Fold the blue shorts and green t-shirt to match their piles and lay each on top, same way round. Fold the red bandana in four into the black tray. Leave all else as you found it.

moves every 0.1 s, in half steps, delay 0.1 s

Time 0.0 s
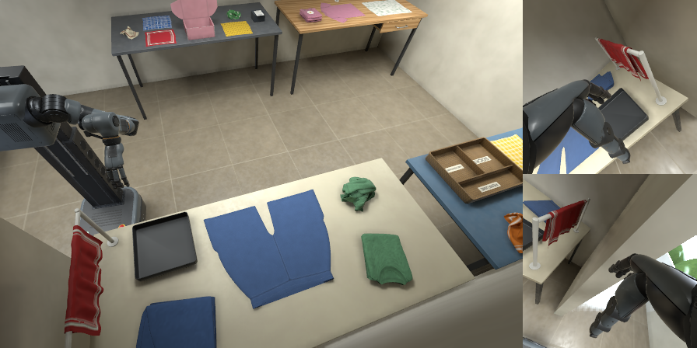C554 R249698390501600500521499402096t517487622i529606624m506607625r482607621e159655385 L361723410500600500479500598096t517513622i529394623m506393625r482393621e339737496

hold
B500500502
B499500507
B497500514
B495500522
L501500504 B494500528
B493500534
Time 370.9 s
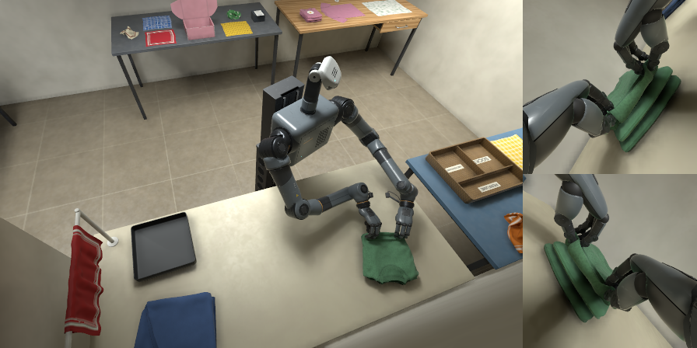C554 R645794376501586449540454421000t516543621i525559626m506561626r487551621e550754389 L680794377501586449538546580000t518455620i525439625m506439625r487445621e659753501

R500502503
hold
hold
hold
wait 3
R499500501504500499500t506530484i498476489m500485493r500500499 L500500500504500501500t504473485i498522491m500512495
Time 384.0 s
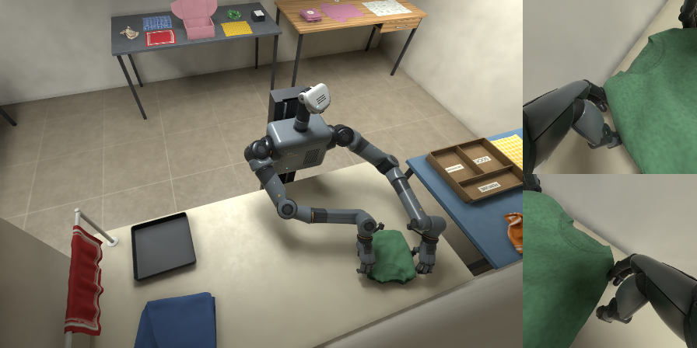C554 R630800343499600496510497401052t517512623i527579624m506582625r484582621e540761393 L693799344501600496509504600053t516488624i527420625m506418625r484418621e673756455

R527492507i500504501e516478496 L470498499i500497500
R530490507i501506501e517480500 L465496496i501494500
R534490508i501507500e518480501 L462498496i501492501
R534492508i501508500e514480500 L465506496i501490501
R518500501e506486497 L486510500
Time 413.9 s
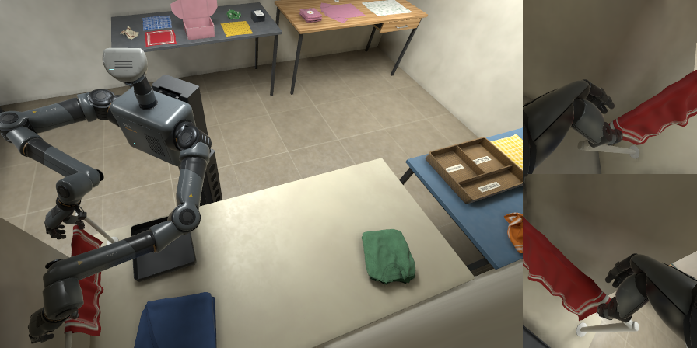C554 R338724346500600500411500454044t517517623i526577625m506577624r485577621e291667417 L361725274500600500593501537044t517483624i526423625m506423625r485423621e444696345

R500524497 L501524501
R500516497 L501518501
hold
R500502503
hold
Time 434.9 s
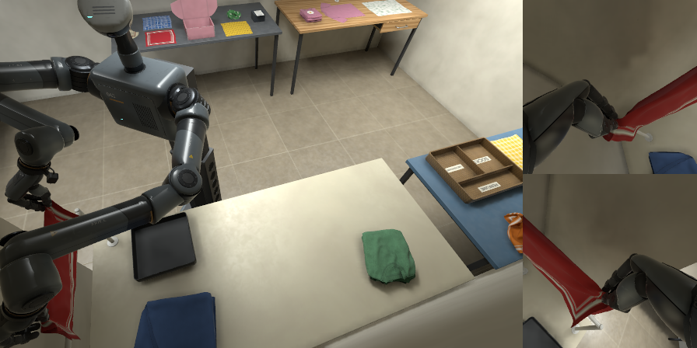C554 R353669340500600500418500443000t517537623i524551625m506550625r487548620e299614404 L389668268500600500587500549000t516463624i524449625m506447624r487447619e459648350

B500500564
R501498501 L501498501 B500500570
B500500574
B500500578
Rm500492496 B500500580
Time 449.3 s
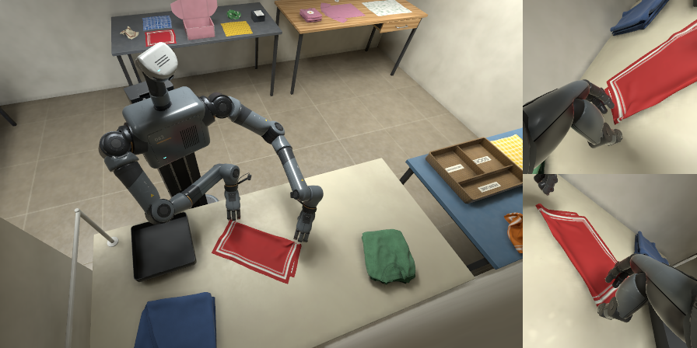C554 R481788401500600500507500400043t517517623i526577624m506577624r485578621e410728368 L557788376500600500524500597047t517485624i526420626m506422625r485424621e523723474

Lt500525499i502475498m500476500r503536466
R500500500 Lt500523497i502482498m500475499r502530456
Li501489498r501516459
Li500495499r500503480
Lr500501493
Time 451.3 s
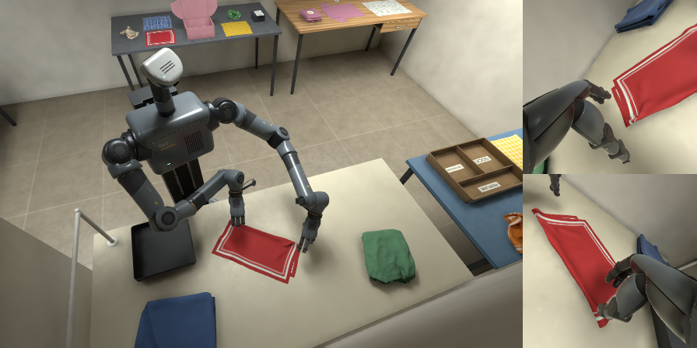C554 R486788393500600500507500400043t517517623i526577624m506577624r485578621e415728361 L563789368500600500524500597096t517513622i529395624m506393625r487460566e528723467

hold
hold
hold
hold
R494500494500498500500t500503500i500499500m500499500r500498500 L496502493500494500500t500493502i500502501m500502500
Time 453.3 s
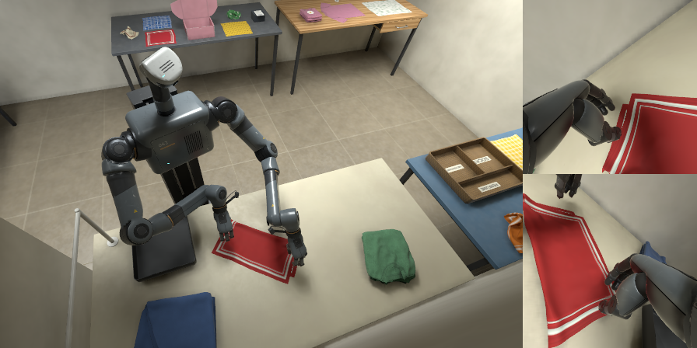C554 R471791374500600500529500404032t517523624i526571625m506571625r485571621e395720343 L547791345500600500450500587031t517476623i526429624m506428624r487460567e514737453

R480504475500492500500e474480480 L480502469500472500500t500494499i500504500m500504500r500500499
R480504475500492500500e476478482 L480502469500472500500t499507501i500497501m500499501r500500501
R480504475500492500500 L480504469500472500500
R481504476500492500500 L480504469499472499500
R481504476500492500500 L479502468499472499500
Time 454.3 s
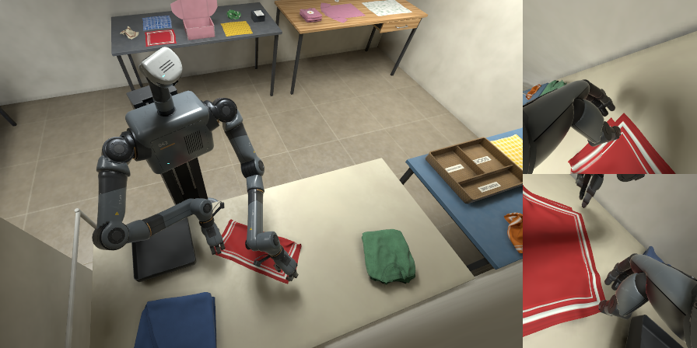C554 R461793360500600500543500410032t517523624i526571625m506571625r485571621e380711336 L537793328500600500413500549031t517477623i526429625m506429624r487460567e498737429

R496500496 L496500493
R499500499 L499500499499498499500
hold
hold
hold
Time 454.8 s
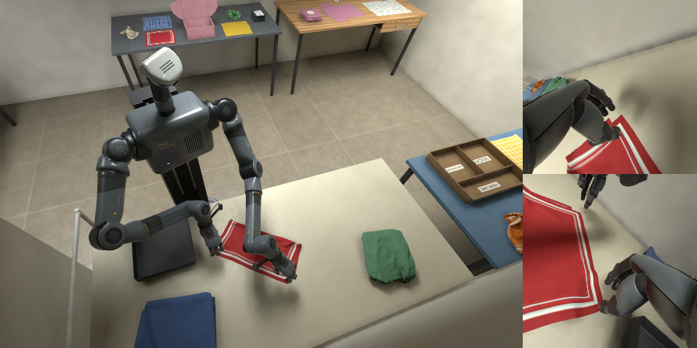C554 R460794359500600500544500410032t517523624i526571625m506571625r485571621e379709336 L536793327500600500411500546031t517477623i526429625m506429624r487460567e497736428

hold
hold
hold
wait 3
R501508501 L501510501
R504518501 L501520501
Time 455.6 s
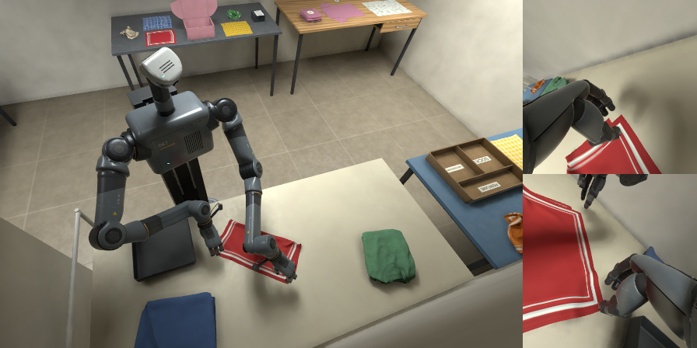C554 R460794360500600500544500410032t517523624i526571625m506571625r485571621e379710336 L536794327500600500411500546031t517477623i526429625m506429624r487460567e497736428

R504526501 L500528500
R504532501 L501534501501500501500
R506534503 L501536501
R506534503499500501500e513514507 L501534501
R504526501e514510506 L501528501
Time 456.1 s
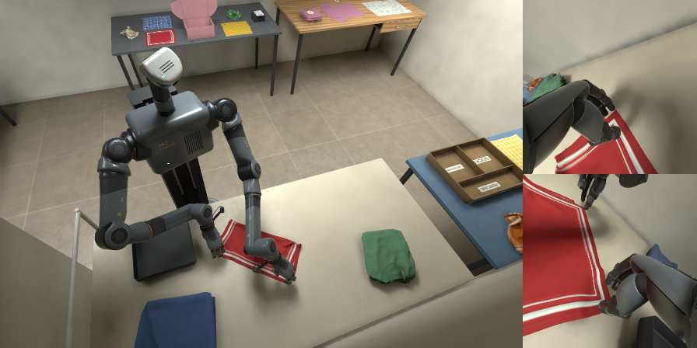C554 R462803360500600500544500410032t517523624i526571625m506571625r485571621e382715338 L537803328500600500411499546031t517477623i526429625m506429624r487460567e495736425

R503516500 L501520501
R501508501 L499510501
hold
hold
hold
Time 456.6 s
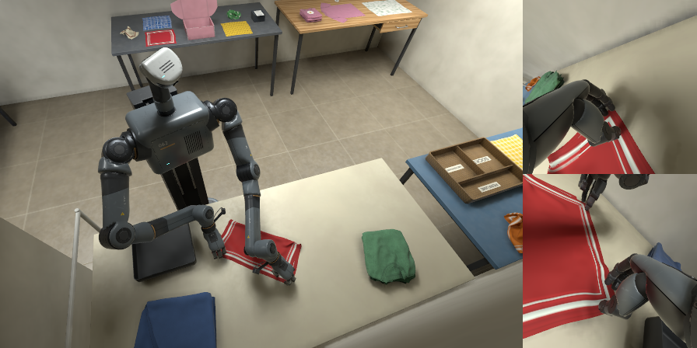C554 R462805360500600500544500410032t517523624i526571625m506571625r485571621e383716339 L536806328500600500411500546031t517477623i526429625m506429624r487460567e494736425

hold
R500502500 L500502500
R500504500 L500504500
R500506500 L500506500
R500506500 L500506500
R500506500 L500504500
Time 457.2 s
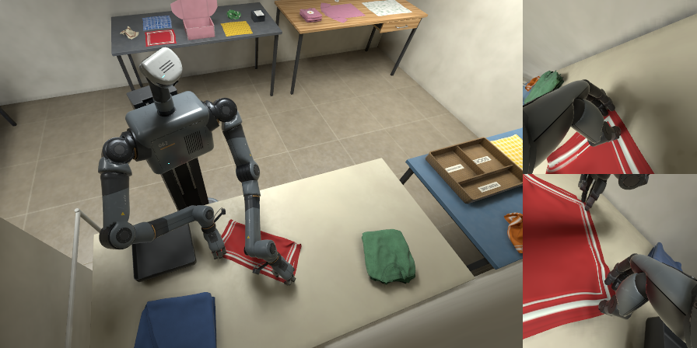C554 R462806360500600500544500410032t517523624i526571625m506571625r485571621e383716339 L537807328500600500411500546031t517477623i526429625m506429624r487460567e494736424

R500506500 L500504500
L500506500
R500506500
Lm500499500
Rt501502500i500498500m500498500r500498500 L500508500t500499500i500502500m500501500
Rt501506499r500494500 L499508501t501495499i500503499m500502499r500500499
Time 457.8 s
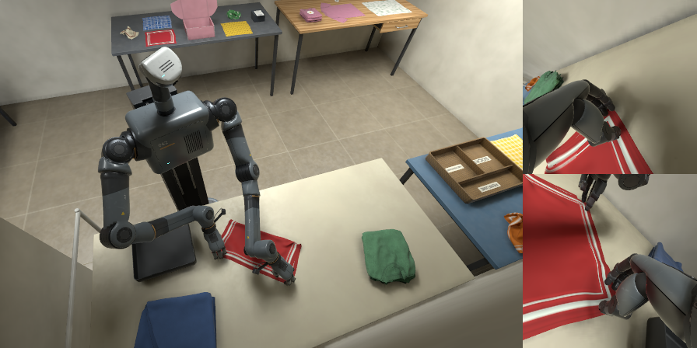C554 R462807360500600500544500410031t516523624i526571625m506571625r485571621e383717339 L536808328500600500411500546031t516477623i526429625m506429624r487460567e494735424

Rt501512497i500495499m500497499 L497508503t501487498i499507499m500506499r500500497
Rt502521494i499490497m500495498 L497506503t503477493i499511497m500511496
Rt503526491i499485496m500492498r500498500 L496506504t504469488i499516495m500515494r500500497
Rt503526489i499484495m500492497 L496506504t503473488i499515495m500514494r500500497
R499504501t503520491i499487496m500492498r500498500 L496504504t502484493i499510497m500509497r500500497
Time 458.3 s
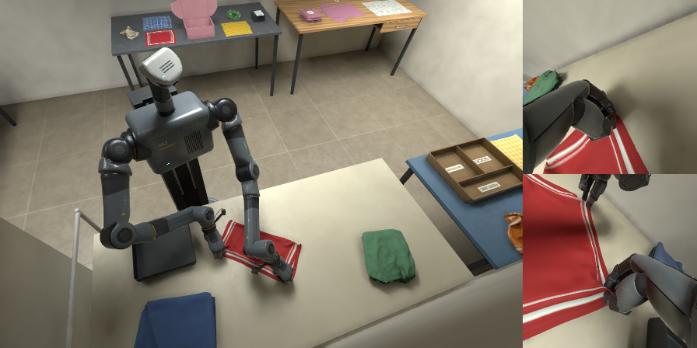C554 R462807360500600500544500410000t518545618i525560622m506563622r486565621e383717340 L535808328500600500411500546000t519455617i525441621m506443620r487460563e493736425

Rt502516493i499488496m500493498r500496500 L496504504m500507499r500500497
Rt502517492i499486496 L497504503t502486494i499511497r500500497
R499506499m500494498r500496500 L496506501t502487495m500506499
Ri499485495m500494499r500497500 L496508501i499512497m500506498r500499497
Rt502517492i499485495m500494499r500497500 L494508503t501487495m500507498
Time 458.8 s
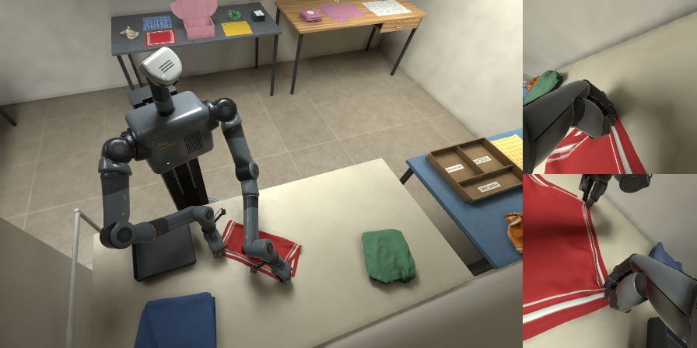C554 R462807360500600499544499410000t518546618i525560623m506559622r486560621e383717340 L534808329500600500411500546000t519454618i525441623m506445621r487460559e493737426

Rt503520490i499483494m500493498r500497500 L494508503t502484493i499514496m500509497
R501506499t503522488i498482493m500492497 L496508504t502483492i499514495r500499499
Rt503524487i498481492m500492497r500498500 L496508504t503479489i499517494m500511495r500498499
Ri498480492m500491497r500498500 L496510504t503476486i498519492m500513493
R499506499t504525486 L496510504t503475486
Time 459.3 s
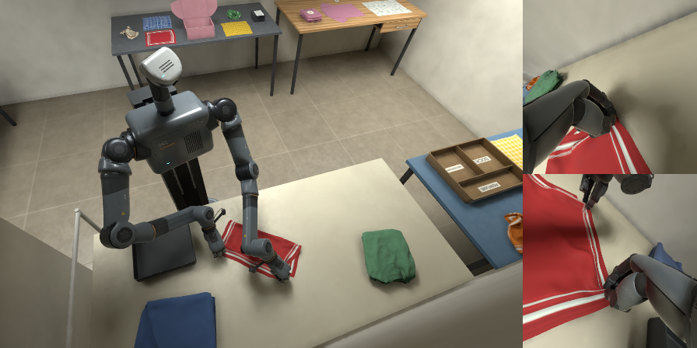C554 R462807360500600499544499410000t518546619i525559623m506557623r487556621e383717340 L533808329500600500411500547000t519453619i525441624m506447622r486457556e493738427

Ri498479491m500491496r500498500 L496508504i498520492m500513493
Rt504526485m500491496r500498500 Lt504475486
Ri498479491 Lt504475485i498521491m500513493
Lt504474485i498521491m500514493
R500506497m500490496
Rt505526485 Li498522491
Ri498478491
Rr500499500 Lt504473484i498522490
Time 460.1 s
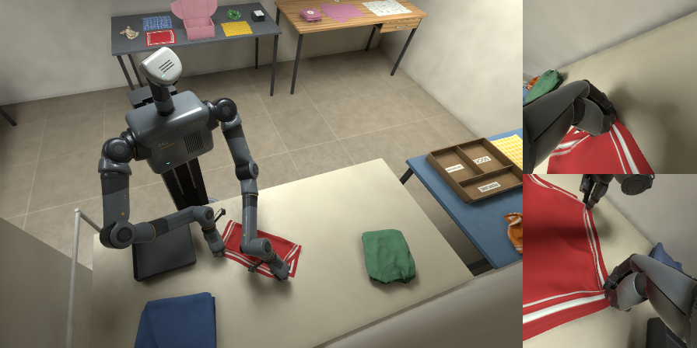C554 R462807360500600499544499410000t517546620i524558624m506556624r487554621e383717340 L532808330500600500411500547000t519453620i525442625m506448622r486457556e493738427

R499506499t505527484i498478490m500490495 L501510501i498522490m500514492
Rt505528484
R500500500i498478490r500499500 L503502503
R501490501 L503492506
R504476504t505528484m500490495 L506478508i498523490
R506466508501500499500i498477489r500499500 L507464513e519502521
R506466511501498499500m500489495 L509460520t504473484e524502524
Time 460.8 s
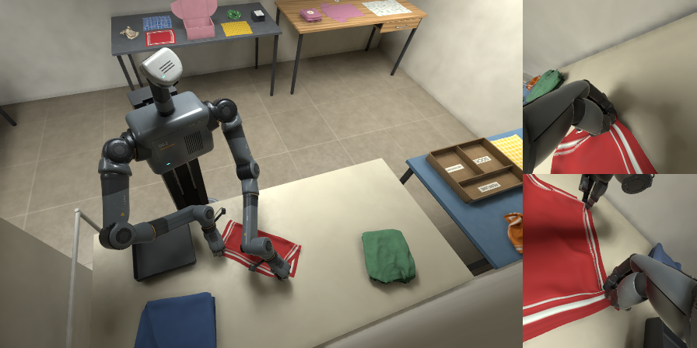C554 R463803360500600500544500410000t517547620i525558625m506556624r487552621e383715339 L533804331500600500411500546000t519452620i524442625m506448622r486457556e496739431

R507468513t506528483 L507462521e520504525
R509472514500498500500 L510464521e514508525
R510474515501496501500 L513464524e514508525
R509474517 L511468528e514508528
R509476520500498500500 L513468530
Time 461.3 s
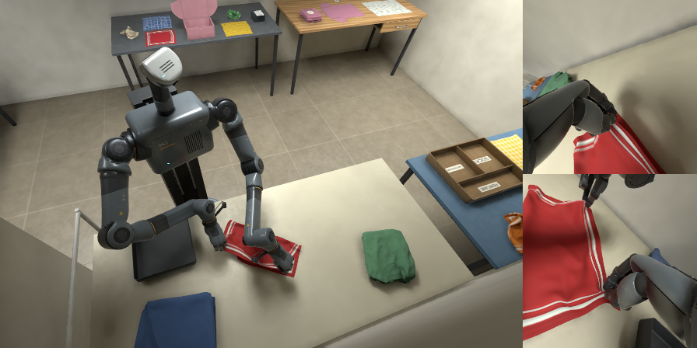C554 R465795364500600501547501412000t517547620i525558625m506556624r487552621e384713338 L536794337500600500411500546000t519452620i524442625m506448623r486457556e500741439

R509478520500496500500 L511468531
R510476521 L513468532
R510478521500498500500 L514472534
R509480520500496500500e517494500 L514472534
R510480521 L514474534
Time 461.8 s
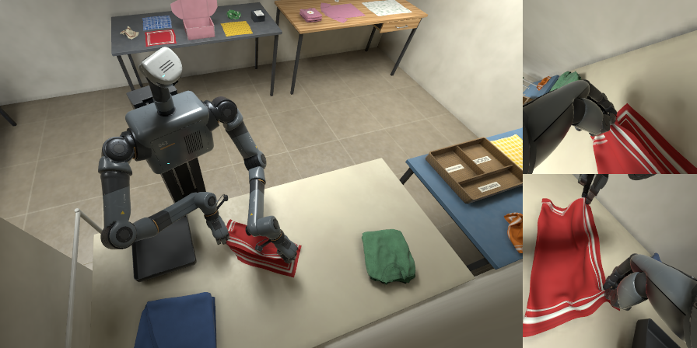C554 R468789370500600501549501413000t517547620i525558625m506556624r487552621e388712338 L539785346500600500411500547000t519452620i524442625m506448623r486457556e503743448

R510478521500498500500 L512476534
R510480521500498500500 L514476534
R509482520499496501500 L514480534
R511482520 L514480534
R511480520500496500500 L514480537
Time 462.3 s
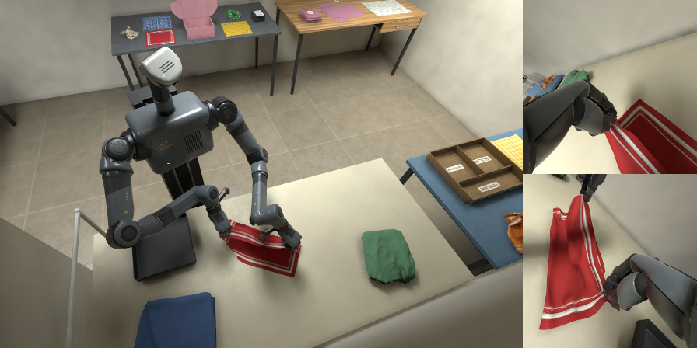C554 R470783376499600501552501414000t517547620i525558625m506556624r487552621e392712339 L543779356500600500412500547000t519452620i524442625m506448623r486457556e505744456

R511482520 L516480538
R511482523500496500500 L514482537501500501500
R511482523499496499500e521496504 L516484538i498523490
R513484521e520496503 L514484540
R513486521500496500500e520498506 L516486541t504472484
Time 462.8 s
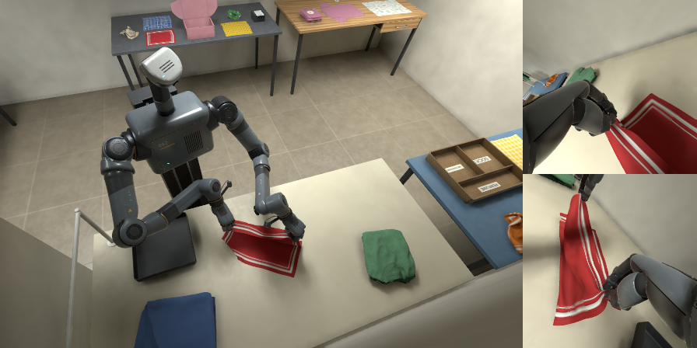C554 R474778382500600500554500416000t517547620i525558625m506556624r487552621e397712340 L547773366500600501412499547000t519452620i524442625m506448623r486457556e507744465

R513484521 L516486541m500515491
R510486518500498500500 L513490535t504472483
R506492514500498500500 L509494525i498524489
R503496508 L504496513t504472483e507496513
hold
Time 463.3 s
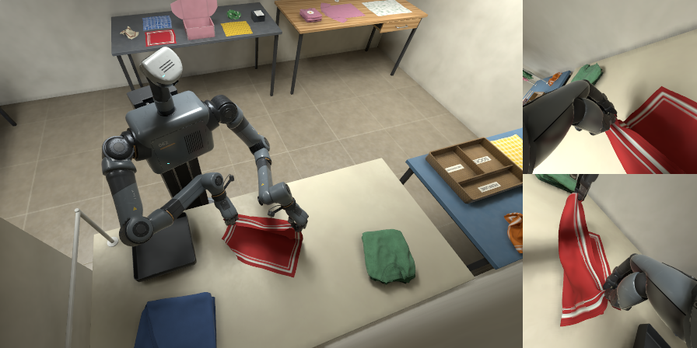C554 R476775387500600500556500417000t517547620i525558625m506556624r487552621e401712341 L551770375499600500412499547000t519452620i525442626m506448623r486457556e508743472

hold
hold
hold
hold
hold
hold
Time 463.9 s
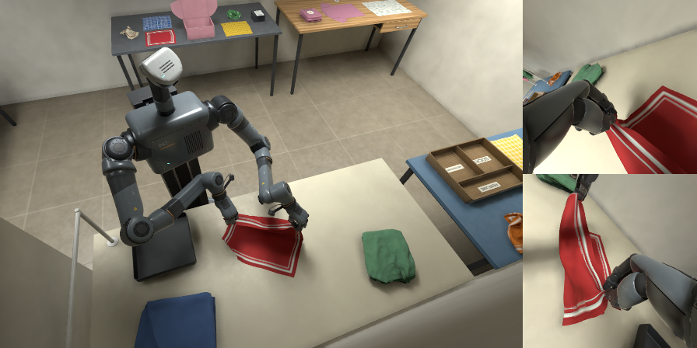C554 R476775387500600500556500417000t517547620i525558625m506556624r487552621e401712341 L550770375499600501412499547000t519452620i525442626m506448623r486457556e508743472

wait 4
R499488496 L499488493
R496476490 L496476484
R493466484 L494466475
R491458483500502500500e487476485 L490458468
R491454480e487472485 L488454466
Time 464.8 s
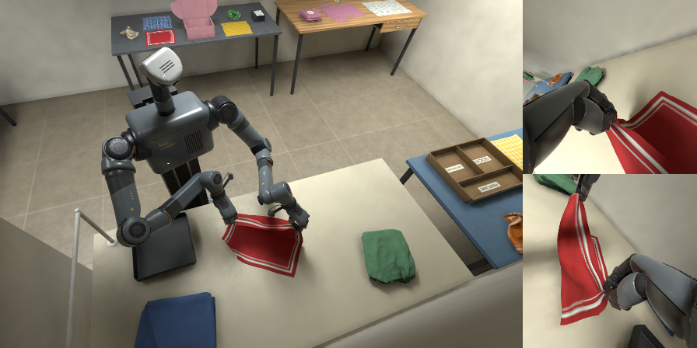C554 R475768384500600501556500417000t517547620i525558625m506556624r487552621e398708339 L549763370499600500412499547000t519452620i525440626m506449623r486457556e510742466

R493452479e486474486 L491456469
R493454482500502500500e483478486 L490456468499500499500
R491454480e482478487 L490456468
R491456477e482474487 L490456465
R493456476499502501500 L490456465
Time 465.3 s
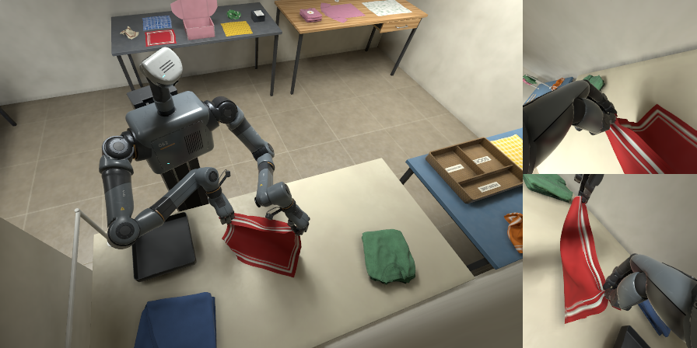C554 R473755378500600500555500416000t517547620i525558625m506556624r487552621e393701335 L546751361500600500411500546000t519451620i525441626m506449623r486457556e512739454

R493456476 L490456465
R491456477500502500500 L490456465
R490456476 L488456466
R490456476500504500500 L488458466
R491458475 L490458465
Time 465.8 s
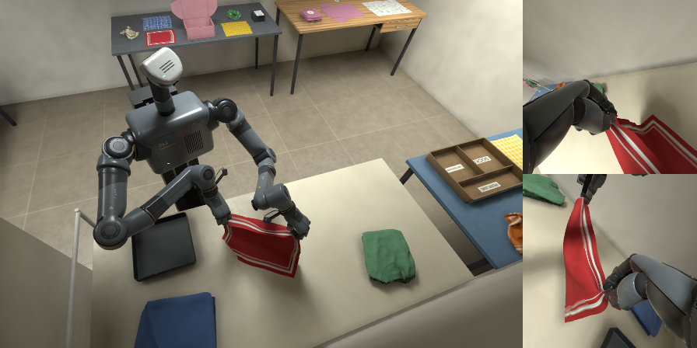C554 R470743371500600500553500415000t517547620i525558625m506556624r487552621e387696332 L544739351500600500411500546000t519451620i525441626m506449623r486457556e514733442

R491458475499504501500 L490456465
R491456475e482472493 L488456463
R493456473500504500500e479470493 L488458463
R491458472 L488458463
R490460470500502500500 L488458463
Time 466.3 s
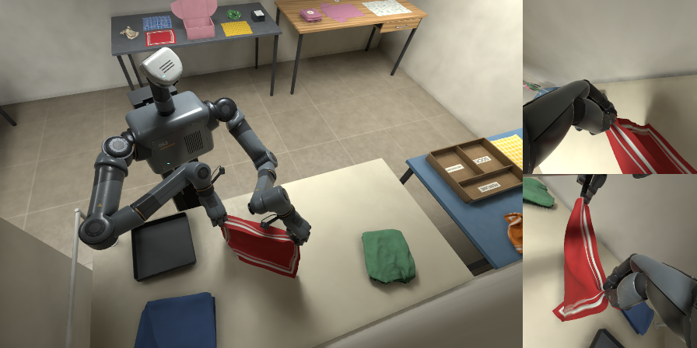C554 R468731364500600500550500413000t517547620i525558625m506556624r487552621e381689330 L541727341499600500411499546000t519451620i525441626m506449623r486457556e513725430

R490460470500504500500 L488460463
R491460469 L488462460499500499500
R491460466499504501500 L488462460
R490462465 L488462460
R487464462500504500500 L487464459
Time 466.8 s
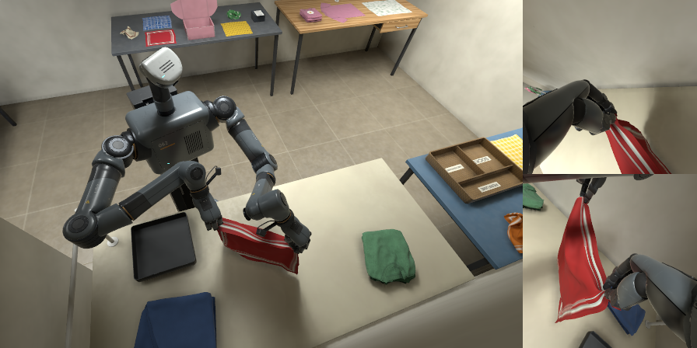C554 R465720355499600500548500412000t517547620i525558625m506556624r487552621e374683330 L537717330500600500411500546000t519451620i525441626m506449623r486457556e511716418

R487466459 L487466459
R487468456500502500500 L486468458
R487470456500504500500 L486470458
R488476466 L488478466
R491482477 L494484477
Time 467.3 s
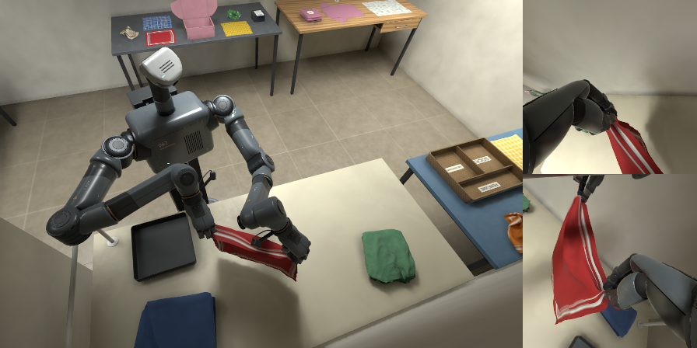C554 R461711343500600501545501411000t517547620i525558625m506556624r487552621e366679331 L534709318500600500411500546000t519451620i525441626m506449623r486457556e507705409

R496490487 L499492490
hold
L501500501
hold
L500498500501498499500
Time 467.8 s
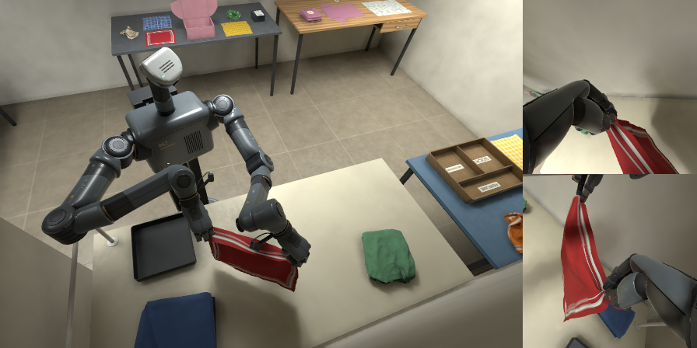C554 R461710342500600500545501411000t517547620i525558625m506556624r487552621e365678331 L534708317500600500411500546000t519451620i525441626m506449623r486457556e507703408

hold
hold
hold
hold
hold
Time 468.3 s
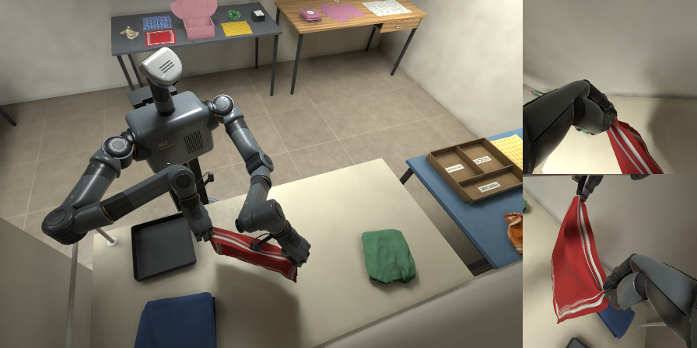C554 R461710342500600500545500411000t517547620i525558625m506556624r487552621e365678331 L534708317500600500411500546000t519451620i525441626m506449623r486457556e506703407

hold
hold
hold
hold
hold
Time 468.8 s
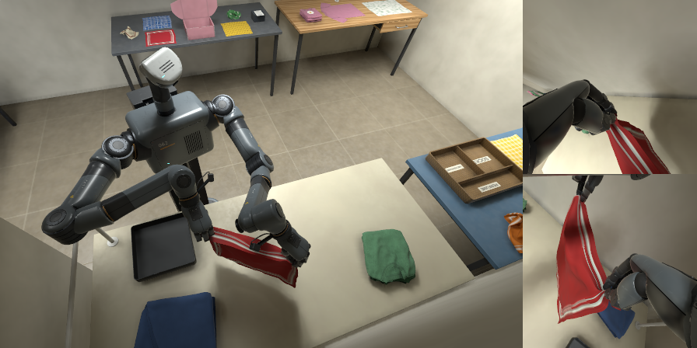C554 R461710342500600500545500411000t517547620i525558625m506556624r487552621e365678331 L534708317500600500411500546000t519451620i525441626m506449623r486457556e506703407

hold
hold
hold
hold
hold
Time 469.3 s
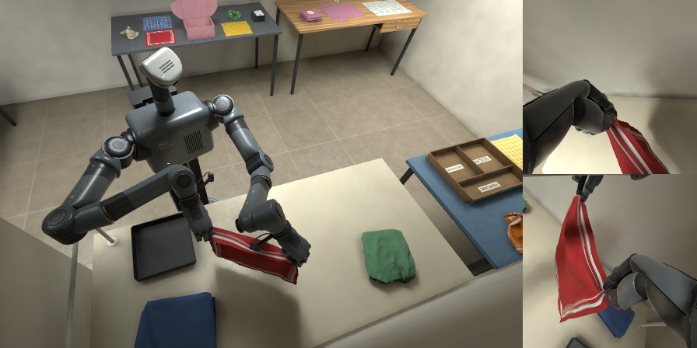C554 R461710342500600500545500411000t517547620i525558625m506556624r487552621e365678331 L534708317500600500411500546000t519451620i525441626m506449623r486457556e506703407

hold
hold
hold
hold
hold
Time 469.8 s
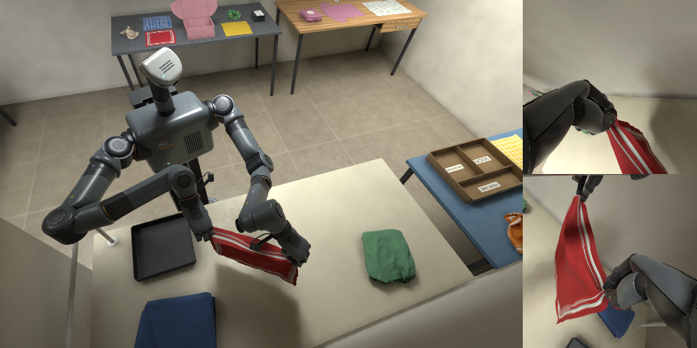C554 R461710342500600500545500411000t517547620i525558625m506556624r487552621e365678331 L534708317500600500411500546000t519451620i525441626m506449623r486457556e506703407

hold
hold
hold
hold
hold
hold
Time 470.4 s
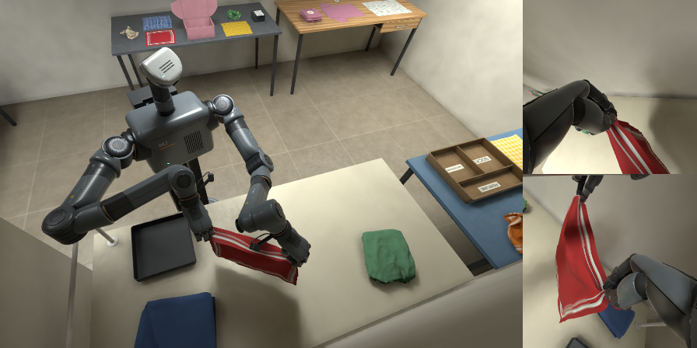C554 R461710342500600500545500411000t517547620i525558625m506556624r487552621e365678331 L534708317500600500411500546000t519451620i525441626m506449623r486457556e506703407

hold
hold
hold
R501510496e497500500 L500514494
R501522490e492502500 L500530489
R501530487499502499500 L501542487e501510504
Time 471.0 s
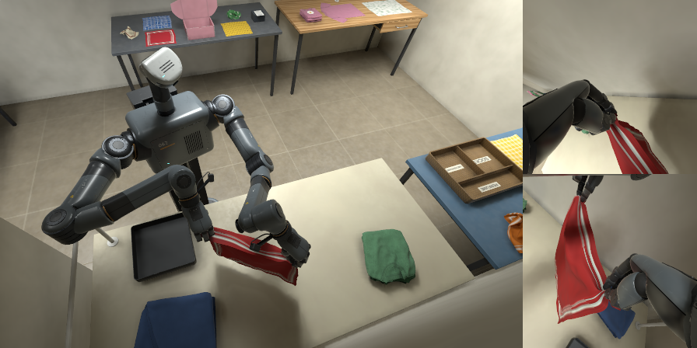C554 R461712341500600500545500411000t517547620i525558625m506556624r487552621e364678331 L534710316500600500411500546000t519451620i525441626m506449623r486457556e506704407

R501534490 L501546490
R503534500 L503542500
R506532511500498500500 L504538510
R510526524 L510530524
R514524537500498500500 L514526537
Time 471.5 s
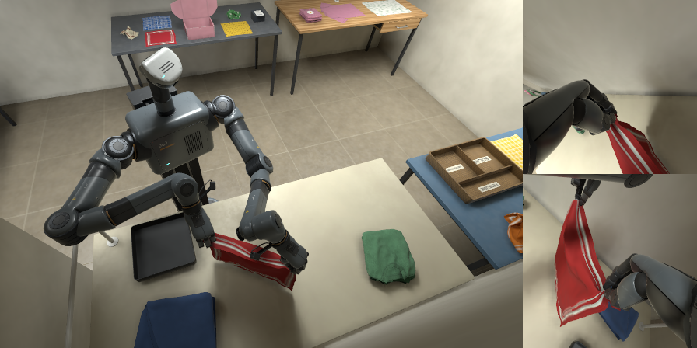C554 R462721341500600500545500411000t517547620i525558625m506556624r487552621e366683331 L535721316500600500411500546000t519451620i525441626m506449623r486457556e507710411

R517522548 L519522547
R520522554500498500500 L522522555
R522520555 L520524556
R520522554500498500500 L522524555
R517526548500496500500 L519526549
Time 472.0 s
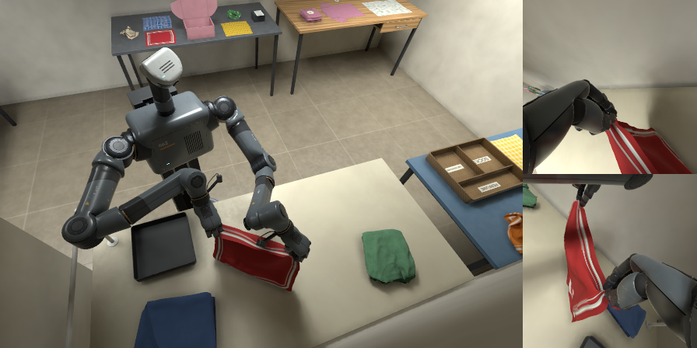C554 R467727354500600500546500411000t517547620i525558625m506556624r487552621e378689330 L540728330501600500411501546000t519451620i525441626m506449623r486457556e512721423

R516528544e540510503 L514530542
R512532540500498500500e535512504 L513532538
R512534537500498500500 L512534537
R512536537 L512538537
R510538535500498500500 L510538535
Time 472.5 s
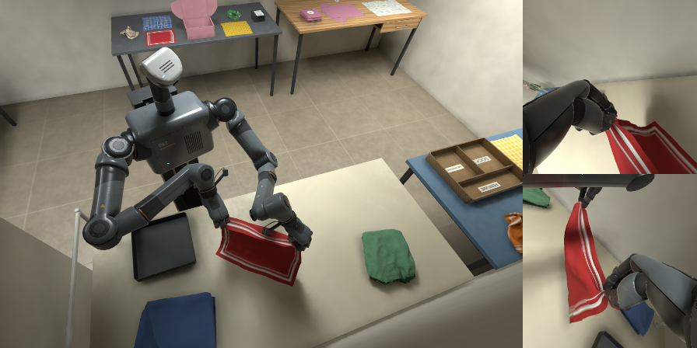C554 R471736366500600500548500412000t517547620i525558625m506556624r487552621e388694332 L544737341501600500411501546000t519451620i525441626m506449623r486457556e514729435

R510540535 L510538535
R509540534501498499500 L512540534501500501500
R510540532 L510540532
R510540532500498500500 L509540534
R509538534e530516513 L510540535
